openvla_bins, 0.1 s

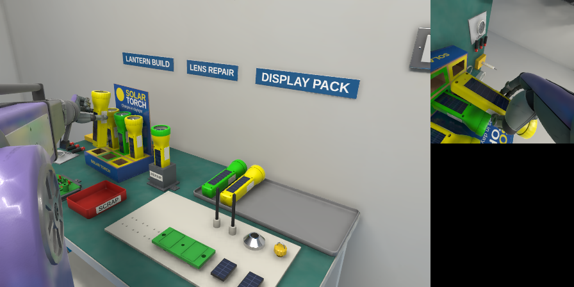R -382 -92 1004, 61 0 79, -76 -28 59, 35, tips 15 21 122, 24 70 123, 7 71 122, -8 29 64, -17 31 57. Base. Camera 490, 2 -93 -37

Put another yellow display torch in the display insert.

121 130 136 134 129 122 55 128 128 128 128 128 128 128 128 128 128 128 128 128 128 128 128 128 128
